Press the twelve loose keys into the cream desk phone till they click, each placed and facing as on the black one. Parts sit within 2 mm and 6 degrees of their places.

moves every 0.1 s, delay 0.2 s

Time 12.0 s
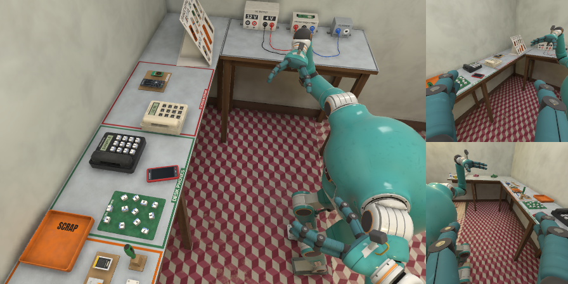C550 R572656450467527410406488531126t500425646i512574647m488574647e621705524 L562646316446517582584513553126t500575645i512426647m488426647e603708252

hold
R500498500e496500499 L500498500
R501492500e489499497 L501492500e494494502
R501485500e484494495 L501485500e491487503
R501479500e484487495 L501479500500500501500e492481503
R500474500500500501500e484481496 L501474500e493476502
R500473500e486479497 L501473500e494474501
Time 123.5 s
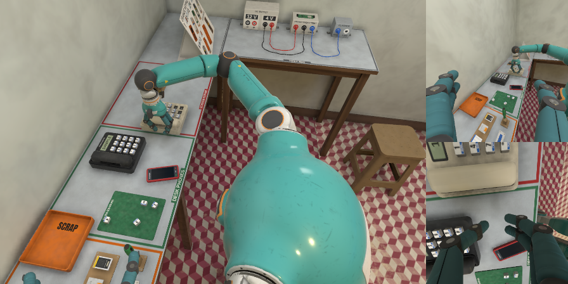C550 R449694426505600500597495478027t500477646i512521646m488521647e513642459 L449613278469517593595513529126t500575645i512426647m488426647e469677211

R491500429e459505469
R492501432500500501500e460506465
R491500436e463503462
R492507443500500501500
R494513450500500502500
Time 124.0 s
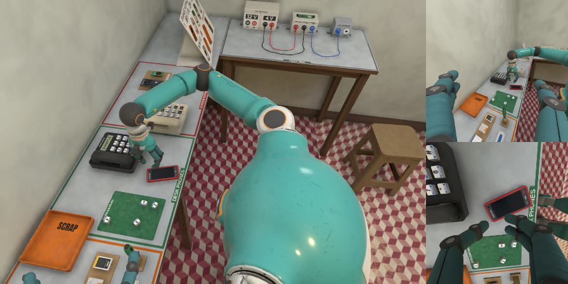C550 R444694386502600500598498478027t500477646i512521646m488521647e491645443 L449613278469517593595513529126t500575645i512426647m488426647e469677211

R495519460
R496524470
R498524484
R500519496
R500511500
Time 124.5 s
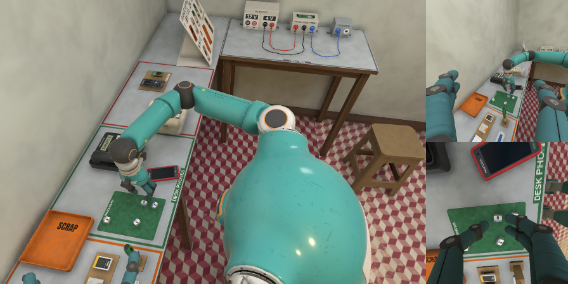C550 R440702361500600501598500478027t500477646i512521646m488521647e477650426 L449613278469517593595513529126t500575645i512426647m488426647e469677211

hold
hold
hold
hold
R501504501
R501509502500499500500
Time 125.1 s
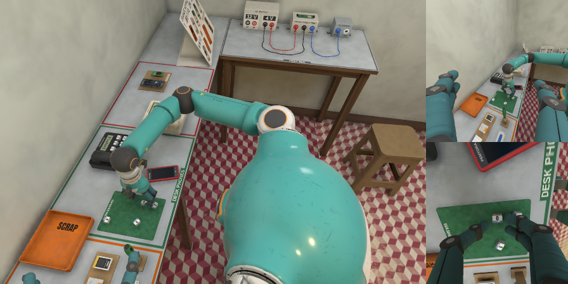C550 R440708360500600500598500478027t500477646i512521646m488521647e477653425 L449613278469517593595513529126t500575645i512426647m488426647e469677211

R501510501
R500509500
R500507500
R500504500t500505500i500496500m500495500
Rt500506500
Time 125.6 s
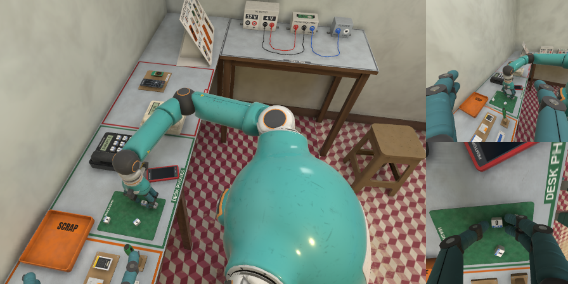C550 R440712360500600500598500479027t500477646i512521646m488521647e478655425 L449613278469517593595513529126t500575645i512426647m488426647e469677211

Rt500506500i500496500m500494500
R500500500t500506500i500496500m500494500
Rt500501499i500496500m500499499
Ri500498500m500500499
Rt500505498i500498499m500496498
